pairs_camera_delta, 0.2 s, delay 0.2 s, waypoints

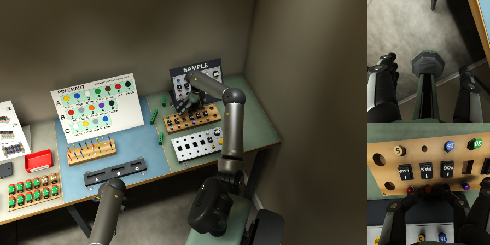R 69 -81 1909, 0 60 80, -95 25 -18, 20, tips 0 -20 145, 23 102 129, 0 18 146, -23 103 129. L -289 407 1488, 0 60 80, 38 -74 55, 126, tips 0 76 145, 23 -74 147, 0 -74 147, -23 -74 147. Base. Camera 2385, 0 -59 -80

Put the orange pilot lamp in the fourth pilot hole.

R: position x=+1 y=+3 z=+4 rotation rx=+0.3 ry=-0.1 rz=+0.1 grip=+1 thumb thumb_x=+0 thumb_y=+0 thumb_z=+0 index index_x=+0 index_y=+1 index_z=+0 middle middle_x=+0 middle_y=+0 middle_z=+0 ring ring_x=+0 ring_y=+0 ring_z=-1 | L: position x=+0 y=+0 z=+0 rotation rx=+0.1 ry=+0.0 rz=+0.0 | base forward=+0 left=+0 turn_left=+0.0
